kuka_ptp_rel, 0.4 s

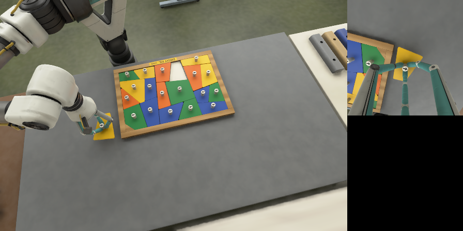R joints 101 66 -79 115 -84 101 -3, 454 -259 59, 0 1 -100, -61 -79 0, 10, tips 0 -11 199, 10 6 199, -9 5 199. Torso joints 233. Base. Camera 807 -151 700, -33 19 -92, 58 82 -4

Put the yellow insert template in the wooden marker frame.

PTP_REL {A1 0.91, A2 -11.79, A3 0.46, A4 2.02, A5 1.51, A6 0.62, A7 13.65}
GRIP(0.0)
